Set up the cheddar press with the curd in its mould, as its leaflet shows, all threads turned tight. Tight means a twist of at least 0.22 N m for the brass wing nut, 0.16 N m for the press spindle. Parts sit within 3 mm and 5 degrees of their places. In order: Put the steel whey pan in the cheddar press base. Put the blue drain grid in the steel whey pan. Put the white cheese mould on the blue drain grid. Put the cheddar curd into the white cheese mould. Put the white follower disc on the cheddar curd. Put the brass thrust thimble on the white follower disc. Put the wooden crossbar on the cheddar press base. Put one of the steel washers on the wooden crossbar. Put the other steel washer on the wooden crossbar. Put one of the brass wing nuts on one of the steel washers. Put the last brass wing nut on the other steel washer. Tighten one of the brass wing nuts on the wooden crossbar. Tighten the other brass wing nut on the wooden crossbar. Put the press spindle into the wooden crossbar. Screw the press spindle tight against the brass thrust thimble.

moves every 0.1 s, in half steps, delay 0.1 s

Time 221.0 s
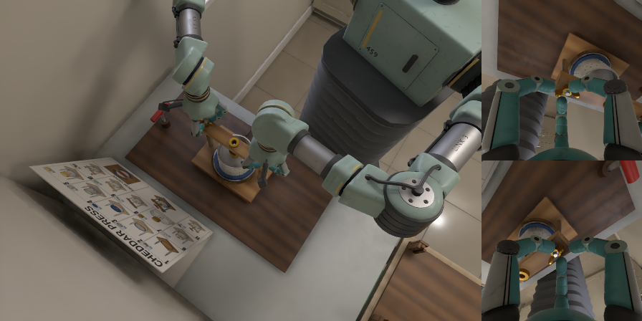C569 R476709359500600499535501594024t500480632i518510632m483509632e478645429 L518708327500600500403500475024t500520633i517490633m483490633e573637284

R514494505500628500500 L494496496500630500500
R516496503500632500500 L492496499500630502500
R516498499500632500500 L492500501500632500500
R514498497500632498500 L492498503500632500500
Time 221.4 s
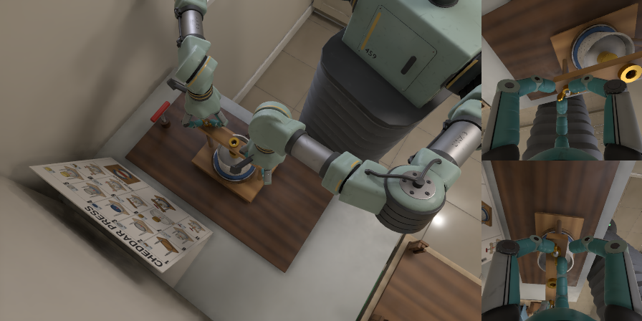C569 R478708359500600499591501542025t500479632i518510632m483510632e478649430 L517708327500600500413500550024t500520632i517490633m482490633e573634286

R512498495500630498500t500501500m499500501e503536486 L494498505500630500500m501500500
R512498495500624498500e503538486 L496498506502624502500
R511498493502614500500 L497498508502614500500
R509500493502602500500 L501500508500602500500m502500499
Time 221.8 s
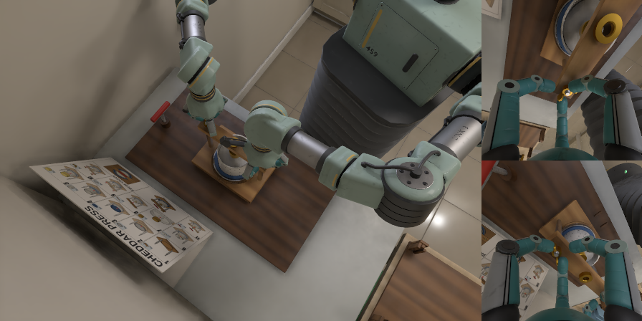C569 R480708358501600499594499466025t500479633i518510632m484512633e478655429 L514708327500600500473500596025t500520633i517490633m481490633e571631288

R507498493502590500500t500502499m498497500 L501498508500590500500m503500499
R506498495500576500500t500503499 L503498506500576502500
R506498495500564500500 L504498504500564500500t500501501m504500498
R504498496500552500500m496496501 L506498504500554500500m505500498
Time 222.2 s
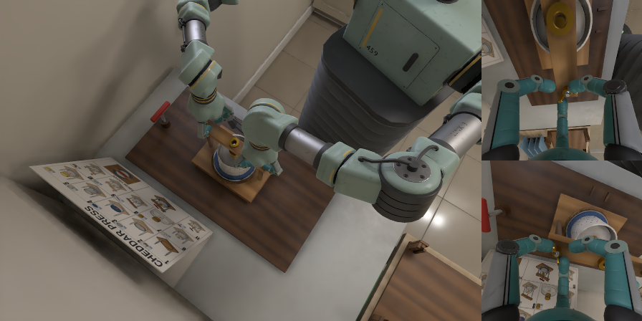C569 R480708357500600500564500423025t500478633i518510632m485513632e479659427 L514709329500600500526500597025t500519632i517490633m480490634e570629290

R504498496500542500500t500504499 L506498503500542500500m506500498
R504498498500526500500m495495501 L508498501500526500500m507500497
Lm508500497
R504498498500504500500t500505498 L508498499500506500500t500502501m509500497
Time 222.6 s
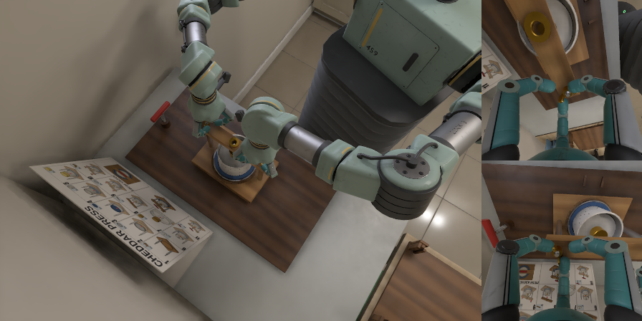C569 R480708357500600500545499411025t500478634i518510632m486513632e479660426 L514708329501600500547500588025t500519632i517490633m479490634e569628291

Rm494494501 Lm510500496
Rm493494501
R504498500500496500500t500501497i504502500m489496501 L508498497500496502500t500507502i504497500m507498496
R506498503500472500500t500495499i507504500m483498501 L506498495500470502500t500517502i511493501m499493497
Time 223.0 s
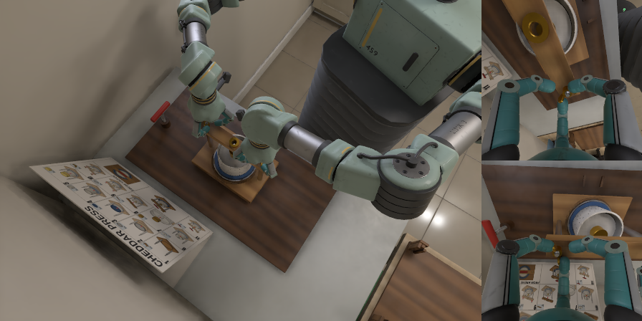C569 R480708357500600500545499411026t500478633i518511632m485513632e479660426 L514709329501600500548500588026t500520632i518490633m479490634e569628291

R506494504500446502500t500494499i507504500m481499501 L507494493500444502500t500525508i518489511m490487509
R503482506497450506500t500494500m482498501 L508480495500448504500t500532512i517490512m485485513
R499464506493472509500t500496499m488498500 L506460497499470510500t500515510i511494510m485492512
R493434509487492515500t500498500m501501500 L510428495496492520500t500500505m491499505
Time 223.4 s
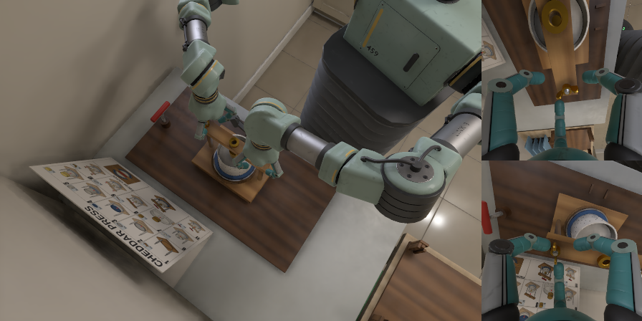C569 R481707357499600499566500425045t500472632i524514632m467511633e479658427 L514707328499600500524500597069t500548642i535480643m469477643e570628290

R479408516482496523500m508503499 L519398488496502526500t500494502e555446469
R445402531484490527500m509503500 L545380466491508529500t500494500m499502500
R412416549488486527500 L571384444490512527500
R382448562496482520500m503500500 L597410418486518519500t500499500
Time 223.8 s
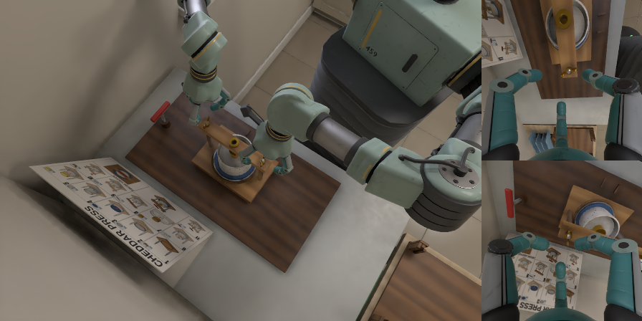C569 R474693361486598489569502428043t500471632i525515632m473514633e478652434 L518690325484599496524508597070t500544646i537479645m463478645e579619285

R370482567503482514500 L611444403487520509500
R372530563510480503500m501500500 L619482396486522499500
R385570556514482495500 L617510396486522495500
R412608543515486487500 L608544405487520493500
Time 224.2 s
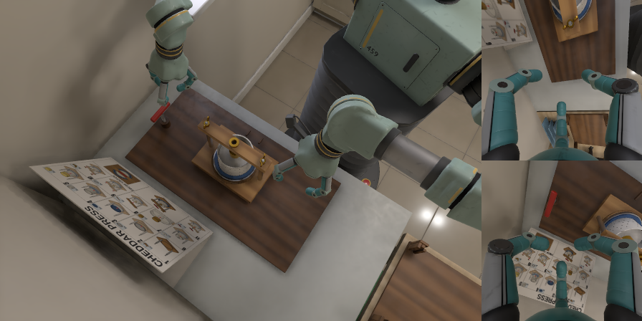C569 R451692372481598489577508437042t500471632i525515632m475514633e479648445 L537681308477597491535517592070t500543646i537479645m463478645e603611273

R439630529514492481500 L593572418486516495500
R469636515512496479500 L569596442488512499500
R485626509512498479500 L545604464490508501500
R496594504509498485500 L523590484494504503500
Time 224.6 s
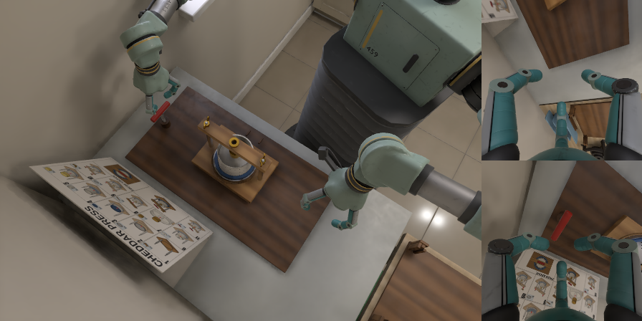C569 R441714377493600496581503441042t500471632i525515632m475514633e479656443 L552694294477596486545523586070t500543646i537479645m463478645e620617264

R500562502505500488500 L510564495
R502530500 L506532501
R504510500500500498500
R504498500
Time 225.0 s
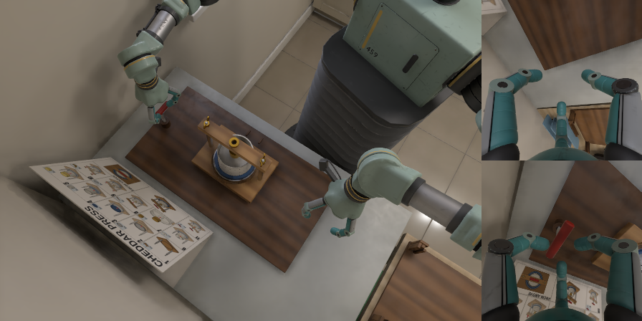C569 R440726378500600500581499442042t500471632i525515632m475514633e479662437 L554705292476596484545525585070t500543646i537479645m463478645e621625262

hold
hold
hold
hold
L500498502
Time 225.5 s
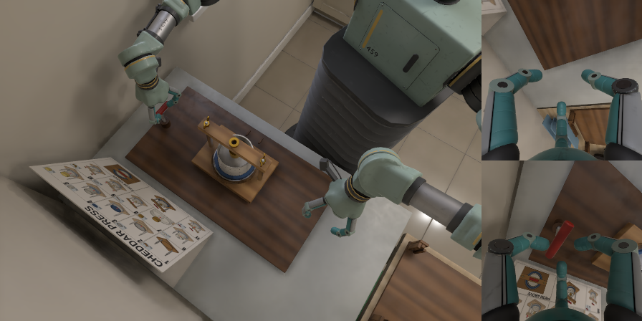C569 R440725378500600500581500442042t500471632i525515632m475514633e479662437 L554705292476596484545525585070t500543646i537479645m463478645e621625262

hold
hold
hold
R502512500
R500526500
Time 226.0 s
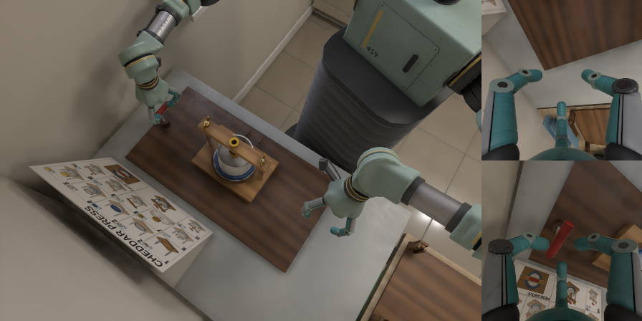C569 R440725378500600500581500442042t500471632i525515632m475514633e479662437 L553705293476596484545525585070t500543646i537479645m463478645e620625262

R500538500
R502536500
R502524500
hold
